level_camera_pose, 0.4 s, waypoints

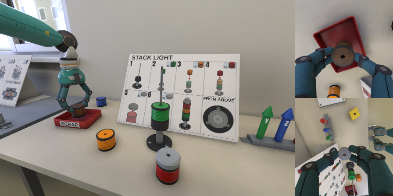R 315 -41 230, 0 100 0, -42 0 -91, 21, tips 0 -19 145, 12 18 146, -12 18 146. L -279 187 451, 0 100 0, 58 0 82, 43, tips 0 30 145, 12 -30 146, -12 -30 146. Base. Head 17 19. Camera 256, 0 32 95, 100 0 0
R579490307500600500458500409021t500500500i500500500m500500500 L430547363500600500558500582043t500500500i500500500m500500500 B500500500 E500500

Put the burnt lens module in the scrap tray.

R579490307500600500458500409006t500512495i500491497m500490497 L430553363501600500558500582042t500501500i500499500m500499500
